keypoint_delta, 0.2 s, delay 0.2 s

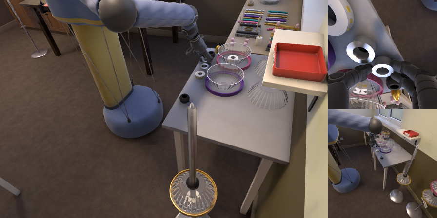R 180 730 1101, 38 90 21, -49 0 87, 42, tips 0 -34 176, 15 30 178, -15 32 178. Base. Camera 1500, -7 71 70, 99 10 0

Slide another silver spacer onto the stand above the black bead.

R499474500494500511508501486t500513496i500488497m500490498 B500500500
